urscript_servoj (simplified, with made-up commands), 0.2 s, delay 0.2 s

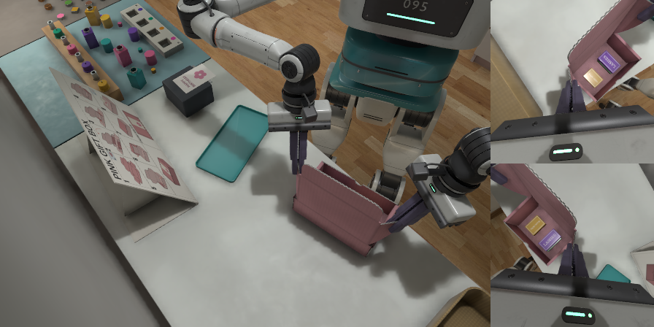R joints 82 46 -80 119 -105 84 50, 458 -135 158, 28 15 -95, 38 -92 -3, 3. L joints 90 38 -89 97 -90 73 8, 521 100 159, 17 -26 -95, -79 -61 3, 3. Torso joints 353. Base. Camera 932 -30 910, -49 -25 -84, -39 92 -5
right: servoj([1.4368, 0.8054, -1.3942, 2.0791, -1.8359, 1.4582, 0.8750])
right: rq_move(249)
left: servoj([1.5792, 0.6585, -1.5603, 1.6954, -1.5748, 1.2703, 0.1351])
left: rq_move(249)
set_torso([0.353])
set_base([0.000, 0.000, 0.0000])

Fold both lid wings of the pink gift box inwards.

right: servoj([1.4359, 0.8059, -1.3953, 2.0843, -1.8446, 1.4572, 0.8844])
right: rq_move(219)
left: servoj([1.5798, 0.6580, -1.5610, 1.6956, -1.5762, 1.2709, 0.1398])
left: rq_move(219)
set_base([0.000, 0.000, -0.0001])
